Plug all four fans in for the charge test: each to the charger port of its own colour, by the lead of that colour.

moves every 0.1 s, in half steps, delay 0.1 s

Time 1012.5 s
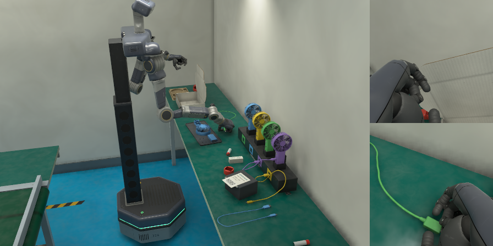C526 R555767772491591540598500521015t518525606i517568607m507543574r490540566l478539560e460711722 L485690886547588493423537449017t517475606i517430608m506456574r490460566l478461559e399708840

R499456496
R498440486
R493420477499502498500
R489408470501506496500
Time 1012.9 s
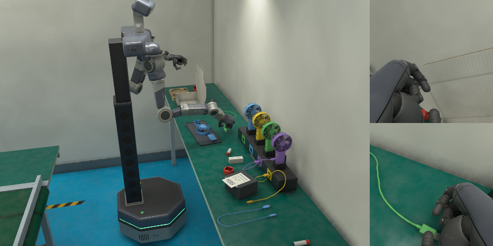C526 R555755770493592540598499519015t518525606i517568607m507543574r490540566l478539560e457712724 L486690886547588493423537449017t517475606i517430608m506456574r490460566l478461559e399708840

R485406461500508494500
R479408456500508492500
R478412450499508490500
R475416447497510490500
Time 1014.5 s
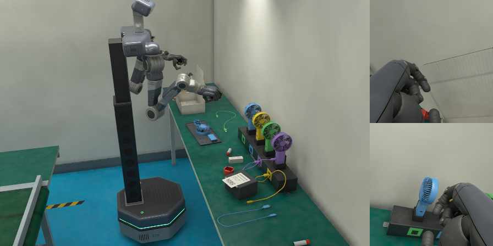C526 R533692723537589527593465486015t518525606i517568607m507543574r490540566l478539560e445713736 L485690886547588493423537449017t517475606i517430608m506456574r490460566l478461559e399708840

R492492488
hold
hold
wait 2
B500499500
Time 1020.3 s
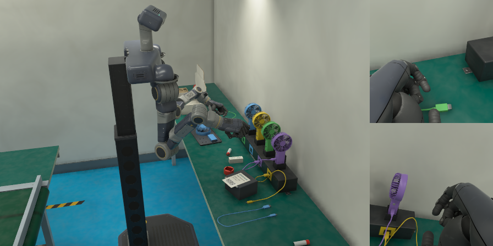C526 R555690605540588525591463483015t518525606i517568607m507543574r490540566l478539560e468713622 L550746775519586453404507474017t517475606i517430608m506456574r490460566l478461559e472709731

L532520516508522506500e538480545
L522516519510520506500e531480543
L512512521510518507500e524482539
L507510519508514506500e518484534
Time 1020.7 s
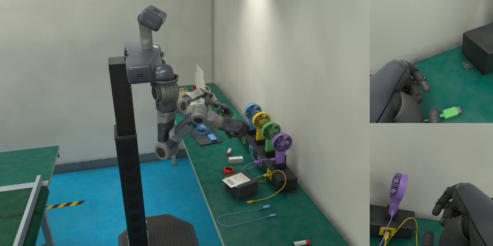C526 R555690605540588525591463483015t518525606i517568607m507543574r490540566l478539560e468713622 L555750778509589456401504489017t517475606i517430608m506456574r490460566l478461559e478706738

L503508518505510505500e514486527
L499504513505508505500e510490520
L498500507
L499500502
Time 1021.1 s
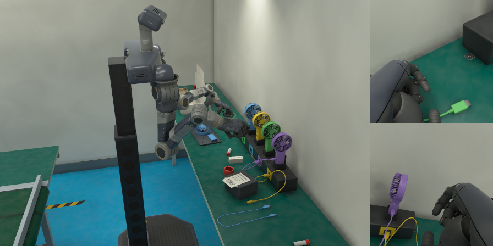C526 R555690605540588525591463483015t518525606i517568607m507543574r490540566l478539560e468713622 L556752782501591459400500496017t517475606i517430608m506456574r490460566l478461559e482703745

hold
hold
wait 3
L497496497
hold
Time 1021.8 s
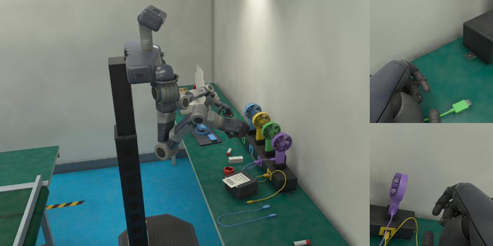C526 R555690605540588525591463483015t518525606i517568607m507543574r490540566l478539560e468713622 L556752782501591459400500496017t517475606i517430608m506456574r490460566l478461559e482703745

L499498496500502500500
hold
hold
L498506492500498500500t500499500i500502499
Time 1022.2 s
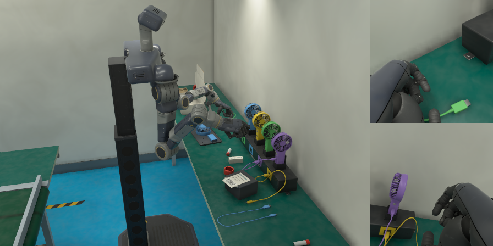C526 R555690605540588525591463483015t518525606i517568607m507543574r490540566l478539560e468713622 L556752782501591459400500497017t517475606i517430608m506456574r490460566l478461559e482703745

L495516483500496500500t501494499i501506498m500500498r500500498l501500499
L495526474500496500500t501498500i501503499m499500500r501500500l501500500
L494532471502496499500t501493498i501507498m500500498r500500498l501500499
L494536471502496499500t500501500i500501500m500500501r500500501l500500501
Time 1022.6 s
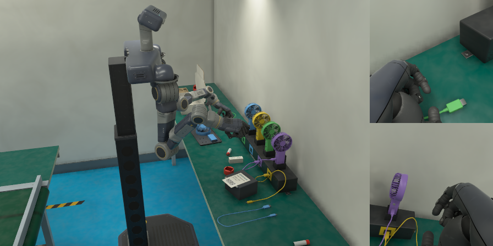C526 R555690605540588525591463483015t518525606i517568607m507543574r490540566l478539560e468713622 L555755779502591459400500495011t517472606i518434607m506457573r490460565l479461559e480704742

L494538473t500502501i500498501
L497532482i499496502
L497526490
L499520496
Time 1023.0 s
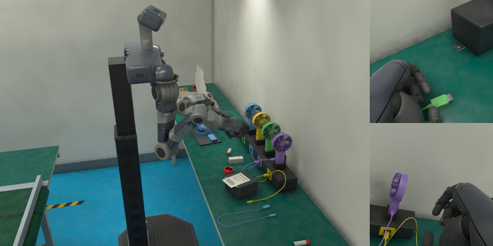C526 R555690605540588525591463483015t518525606i517568607m507543574r490540566l478539560e468713622 L554763774502592460400500493012t517473606i518434607m506457574r490460566l479461559e477707739

L499518498
L498512501
L498508499
L498510499t499500500
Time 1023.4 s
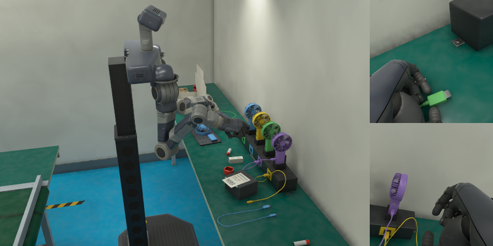C526 R555690605540588525591463483015t518525606i517568607m507543574r490540566l478539560e468713622 L555767773503592460400500493013t518473606i517433608m506457574r490460566l479461560e477706739

Lt499496500i500504500
Lt499495500
Li500505500
L495508497498500501500i500504501
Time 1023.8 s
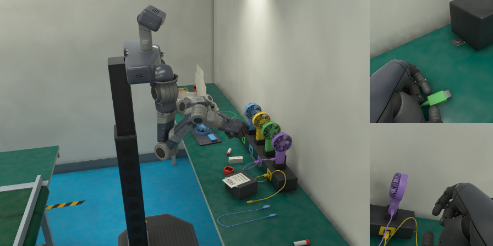C526 R554690605540588525591463483015t518525606i517568607m507543574r490540566l478539560e468713622 L555767773503592460400500493011t518471606i518435607m506457574r490460566l479461560e477706739

Li500504501
L495508497t499498501i500504501
Lt499497500i500505500
Lt500499499i501502499
Lt500494497i501506496m500500498r500500498l500500498
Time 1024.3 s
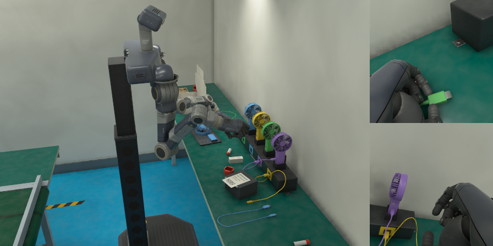C526 R554690605540588525591463483015t518525606i517568607m507543574r490540566l478539560e468713622 L555767773504591460400501493005t518468606i518439608m506457574r490460566l479461560e477706739

Lt501489495i502511494m500500497r500500497
L495506497t501488495i502512494m500500497l501500497
L495496497t501487494i503513494m500500497r500500497
L495484497m500500497r500500497l501499498
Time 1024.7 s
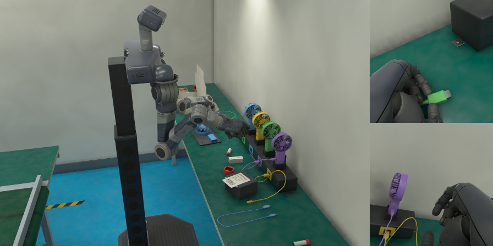C526 R555690605540588525591463483015t518525606i517568607m507543574r490540566l478539560e468713622 L555767773503591460400500493005t519467606i518439607m506456571r490460563l479461557e477706739

L498466499t500489495i501512494m500500497l501500498
L498452499t500493497i499508496m500500497r500500497l500500498
L498438499t500495498i499506497m500500497l500500498
L498428499m500500497r500499497l500500498
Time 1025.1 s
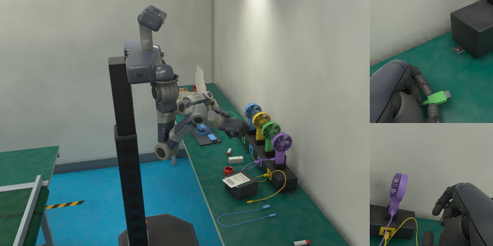C526 R555690605540588525591463483015t518525606i517568607m507543574r490540566l478539560e468713622 L555757773503591460400500493004t518467606i519440608m506456567r490460560l479460554e476707738

L498434501m500500497r500499497l500499498
L498452501l500499498
L500474500m500499498r500499498
L499492498l500499499
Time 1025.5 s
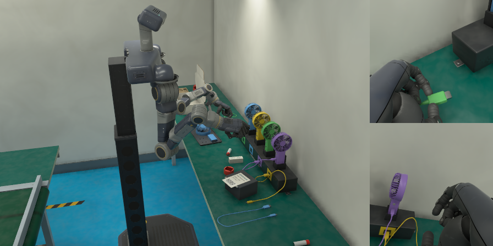C526 R555690605540588525591463483015t518525606i517568607m507543574r490540566l478539560e468713622 L554747773503591460400500493004t518467606i518440608m506456564r490459557l478459552e476707737

Lm500499499r499499499
Lr499498499
L499496496500498500500
L498484480500496500500
L499470459500492500500
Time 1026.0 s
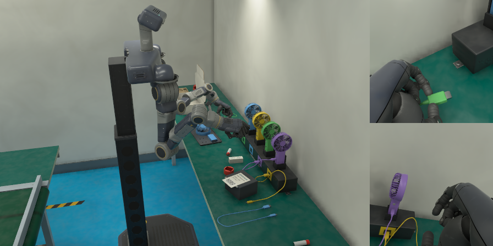C526 R555690605540588525591463483015t518525606i517568607m507543574r490540566l478539560e468713622 L555746772503591459400500492005t518467606i518440608m506455563r490457556l478458551e475708736

L501454437500488500500
L502442420500484500500t501494497i501507496
L503440414500484500500t501492496i501508495
L502442412500484500500t501491496i501510495
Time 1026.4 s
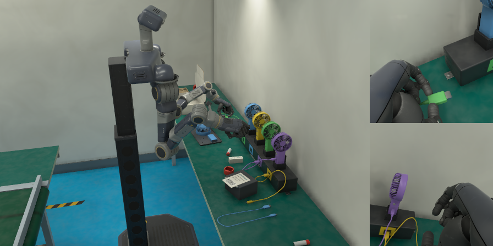C526 R555690605540588525591463483015t518525606i517568607m507543574r490540566l478539560e468713622 L555737760506592460401500484005t518467606i518440608m506455563r490457556l478458551e469710730

L503446410500484500500t501489495i502511494
L505450407498484501500t501488494i502512493
L507456407498484499500t501487493i503513492
L506462405499484498500
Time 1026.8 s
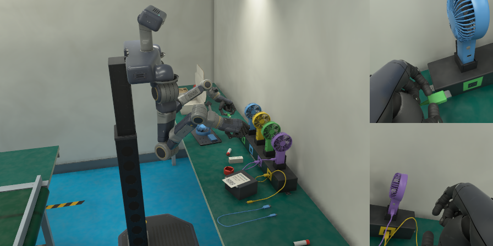C526 R555690605540588525591463483015t518525606i517568607m507543574r490540566l478539560e468713622 L556726740511592462404500472005t518467606i518440608m506455563r490457556l478458551e462712725

L507468400500482500500
L509474400498480501500
L511480399498478501500
L512484403498476501500
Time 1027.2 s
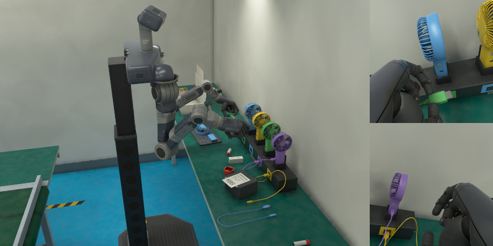C526 R555690605540588525591463483015t518525606i517568607m507543574r490540566l478539560e468713622 L558719719517592463409500459005t518467606i521440608m506455563r490457556l478458551e459713723

L511490414500476500500
L509494429500478500500
L507498446499482498500
L504500462498486501500t502489495i500512493
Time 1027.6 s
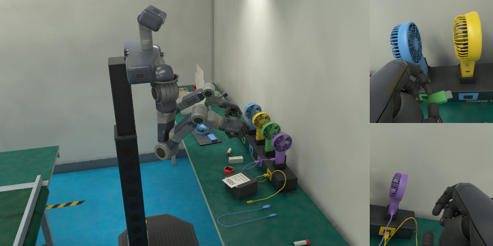C526 R555690605540588525591463483015t518525606i517568607m507543574r490540566l478539560e468713622 L561716700523592467417500444005t518467606i521440608m506455563r490457556l478458551e463712721

L501498481498492501500t501491495i499511494
Lt501495498i499507497
hold
Li501506497
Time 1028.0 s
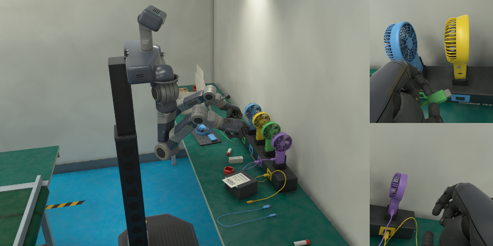C526 R555690605540588525591463483015t518525606i517568607m507543574r490540566l478539560e468713622 L562716694525591468421500438005t519467606i518440608m506455563r490457556l478458551e466711719

hold
hold
L499500502
L497500503
L497500503
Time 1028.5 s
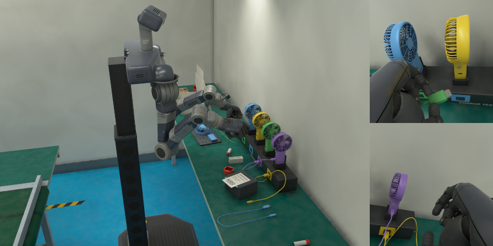C526 R555690605540588525591463483015t518525606i517568607m507543574r490540566l478539560e468713622 L562716695525591468421500439005t519467606i518440608m506455563r490457556l478458551e466711719

hold
hold
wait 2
L493506506502488499500
L489514512502476499500
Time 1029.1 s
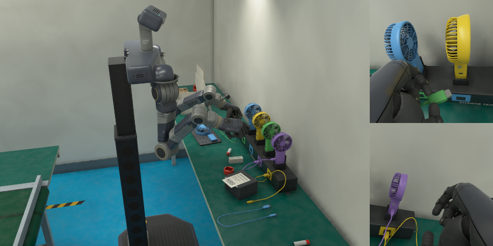C526 R555690605540588525591463483015t518525606i517568607m507543574r490540566l478539560e468713622 L562717696526591469423500436005t519467606i518440608m506455563r490457556l478458551e465711719

L484520515500464500500
L480526518500456500500
L481530522500452500500
L482532524500450500500
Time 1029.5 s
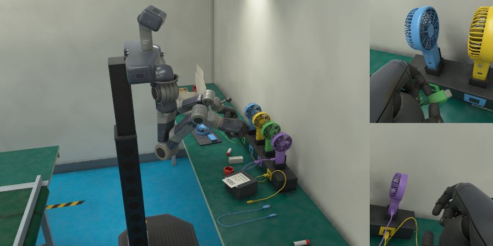C526 R555690605540588525591463483015t518525606i517568607m507543574r490540566l478539560e468713622 L559723700534592479447500415005t519467606i518440608m506455563r490457556l478458551e463712719

L482534524500452500500
L480538526500452500500
L482544530500452500500
L485548534500454500500
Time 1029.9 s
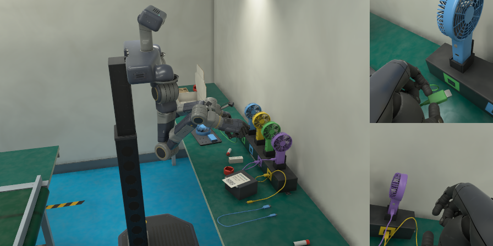C526 R555690605540588525591463483015t518525606i517568607m507543574r490540566l478539560e468713622 L555731706540591492481500402005t519468606i518440608m506455563r490457556l478458551e464711717

L486554537500458500500
L487558541500462500500
L488556539500468500500
L490548532500474500500t499495497
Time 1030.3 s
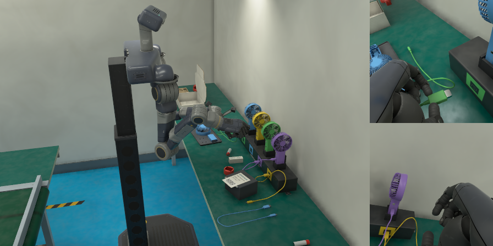C526 R555690605540588525591463483015t518525606i517568607m507543574r490540566l478539560e468713622 L553742714540591503507500400005t519468606i518440608m506455563r490457556l478458551e465711717

L494536524500480500500
L497524518500486500500
L496510509
L497502503
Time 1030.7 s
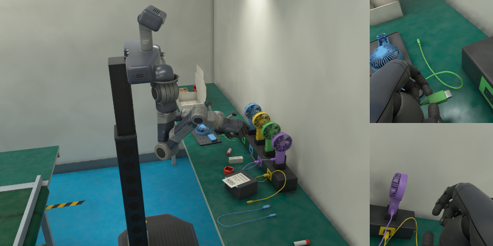C526 R555690605540588525591463483015t518525606i517568607m507543574r490540566l478539560e468713622 L553750719540591509521501402005t519467606i518440608m506455563r490457556l478458551e466711716

hold
hold
L505508496
L513518494504498501500
L523526492
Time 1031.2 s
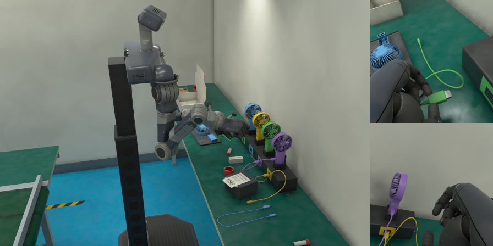C526 R555690605540588525591463483015t518525606i517568607m507543574r490540566l478539560e468713622 L553751719540591509521500402005t519467606i518440608m506455563r490457556l478458551e466711716

L530528489504498501500
L529524494
L526516497t500494497i502507496
L517508501t499495498
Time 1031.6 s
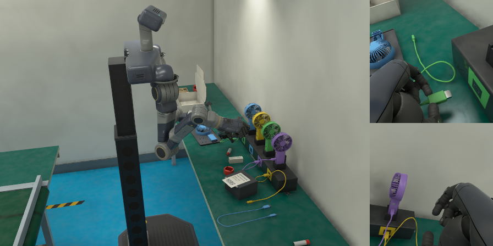C526 R555690605540588525591463483015t518525606i517568607m507543574r490540566l478539560e468713622 L559756717539591513522504403005t519467606i518440608m506455563r490457556l478458551e473708713

L511502503
L505500503
Lt500495498i500507497
hold
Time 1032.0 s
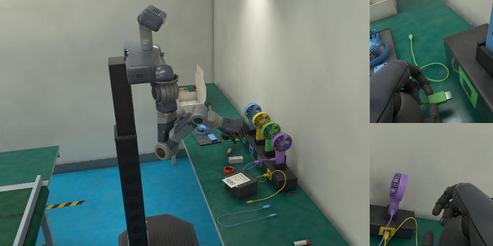C526 R555690605540588525591463483015t518525606i517568607m507543574r490540566l478539560e468713622 L562758717539591512522504403005t518467606i519440608m506455563r490457556l478458551e476707712

hold
hold
L506496500497494505500
L517494501496488509500
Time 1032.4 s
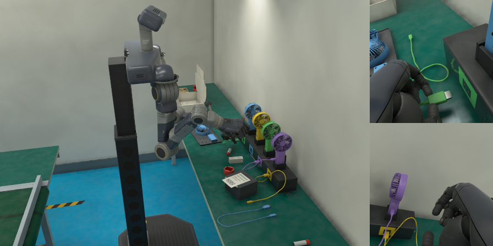C526 R555690605540588525591463483015t518525606i517568607m507543574r490540566l478539560e468713622 L562758717539591512522504403005t518467606i518440608m506455563r490457556l478458551e476707712

L522496504498490509500
L521498507
L516498506
L511498503
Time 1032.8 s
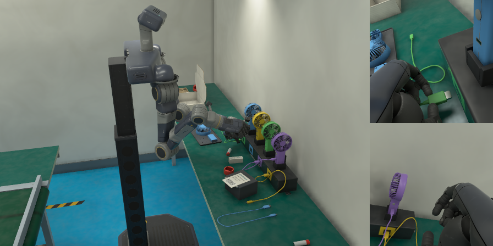C526 R555690605540588525591463483015t518525606i517568607m507543574r490540566l478539560e468713622 L567757718533594513528504404005t518467606i518440608m506455563r490457556l478458551e485703709

L507498502
L505498503
L507498502
hold
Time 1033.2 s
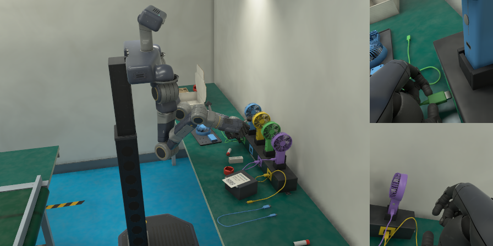C526 R555690605540588525591463483015t518525606i517568607m507543574r490540566l478539560e468713622 L569757718533594513528504404005t518467606i518440608m506455563r490457556l478458551e487702709

L502498501
Lt502493497i502508496
Lt502492496i502509495
Lt502490495i502511494
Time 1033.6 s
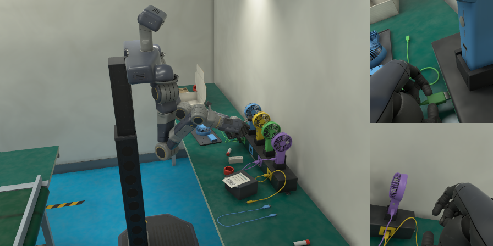C526 R555690605540588525591463483015t518525606i517568607m507543574r490540566l478539560e468713622 L570757718533593513528504404005t517467606i518440608m506455563r490457556l478458551e487701709

Lt502489495i502512493
Lt502488494i503513492
Lt502487493
hold
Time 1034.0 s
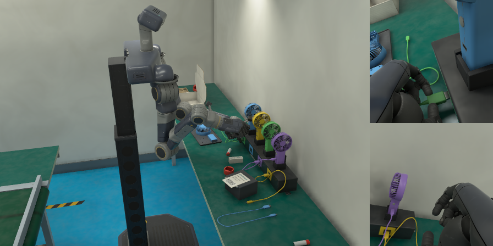C526 R555690605540588525591463483015t518525606i517568607m507543574r490540566l478539560e468713622 L570757718533593513528504404005t518467606i519440608m506455563r490457556l478458551e487701709

Li499514492
hold
L501500498
Lt504487494i493514490
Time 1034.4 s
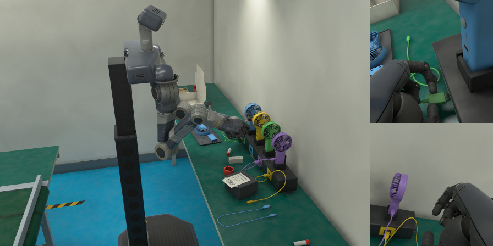C526 R555690605540588525591463483015t518525606i517568607m507543574r490540566l478539560e468713622 L570757719533593514528504404004t517467606i528440609m506455563r490457556l478458551e487701709

Lt506489495i492512492
Lt506491495i495511492
Lt503494497i500506497
Lt500494496
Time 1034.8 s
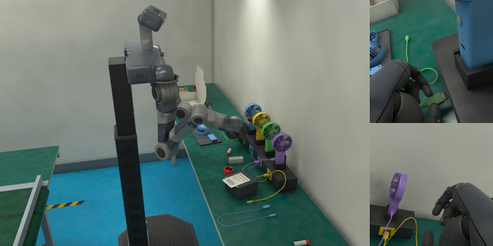C526 R555690605540588525591463483015t518525606i517568607m507543574r490540566l478539560e468713622 L570757718533593513528504404005t520468607i518441608m506455563r490457556l478458551e487701709

hold
Lt499492495i501506497
L498500501498500499500t500489494i502509495
Li502510495
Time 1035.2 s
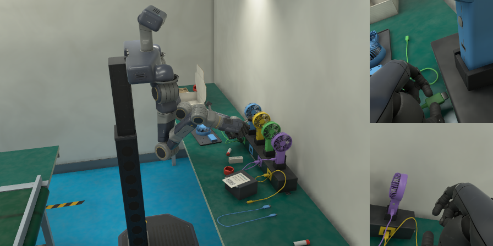C526 R555690605540588525591463483015t518525606i517568607m507543574r490540566l478539560e468713622 L570757718533593513528504404005t521468607i518440608m506455563r490457556l478458551e487701709

L498500499498500499500t500487493i502511494
L498502499
L498502501498500501500
L498500501
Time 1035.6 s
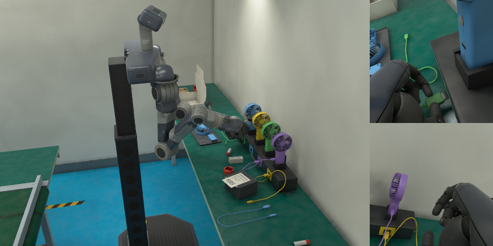C526 R555690605540588525591463483015t518525606i517568607m507543574r490540566l478539560e468713622 L570758717534593512528502404005t521468607i518440608m506455563r490457556l478458551e487702709

hold
hold
L501498502
L502498501
L504496501
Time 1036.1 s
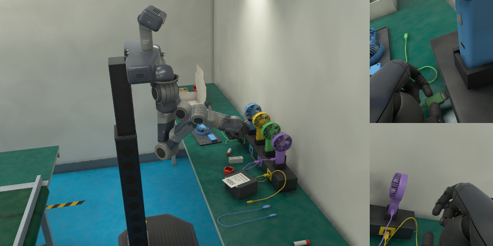C526 R555690605540588525591463483015t518525606i517568607m507543574r490540566l478539560e468713622 L570758717533594511528502404005t521468607i518440608m506455563r490457556l478458551e487701709

L509496502t499485492i503514493
L511498501t499482490i503516491
L511498501t501480488i503518489
L507498502t501484491i500515490m500499499l500500499
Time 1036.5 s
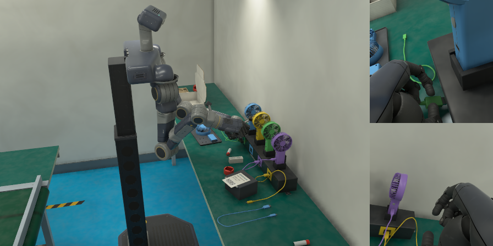C526 R555690605540588525591463483015t518525606i517568607m507543574r490540566l478539560e468713622 L572758717533594511528502404004t517467607i521441609m506455563r490457556l478458551e489700708

L504496501t502487494i500513493
L502498501
Lt502486492i503514491
Lt502487493i503513492m500501501
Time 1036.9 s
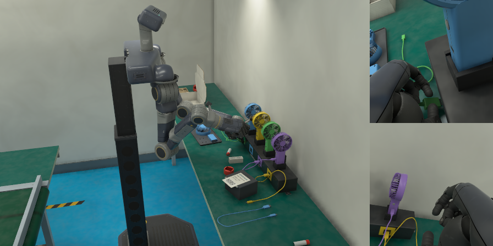C526 R555690605540588525591463483015t518525606i517568607m507543574r490540566l478539560e468713622 L573757717533594511528502404005t517467607i518440609m506454562r490457555l478458550e490700708

Ll501500501
L498498501i502512493
L492500500t502489494i501511494
L485504500t502490495i501510495
